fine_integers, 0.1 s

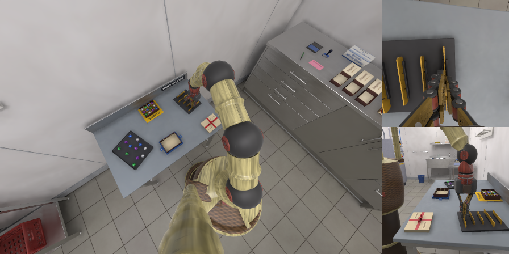R 598 321 43, -1 -1 -100, -53 -85 1, 1. Base. Camera 35 210 999, 35 8 -93, 24 -97 0
59768,32074,4271,30116,-8622,-99,137,0,0,0

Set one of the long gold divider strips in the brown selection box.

59812,32061,4616,30133,-8628,-91,0,13,-4,-1
